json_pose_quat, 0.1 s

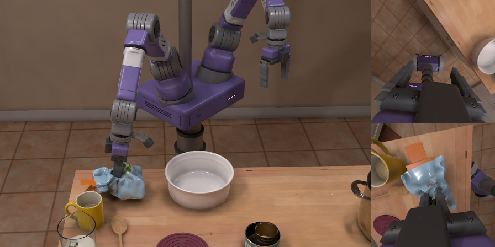R 247 -610 102, -10 -12 -99, -73 68 -1, 17. L 431 -37 281, 7 -3 -100, -12 -99 2, 94. Camera 1342 -1452 1159, -58 61 -54, 73 69 0
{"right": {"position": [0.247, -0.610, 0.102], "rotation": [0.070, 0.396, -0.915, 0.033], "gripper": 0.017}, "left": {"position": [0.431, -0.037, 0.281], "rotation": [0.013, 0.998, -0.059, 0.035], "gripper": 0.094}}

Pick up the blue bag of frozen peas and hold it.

{"right": {"position": [0.254, -0.603, 0.155], "rotation": [0.110, 0.405, -0.906, 0.052], "gripper": 0.010}, "left": {"position": [0.434, -0.035, 0.278], "rotation": [0.019, 0.994, -0.094, 0.055]}}
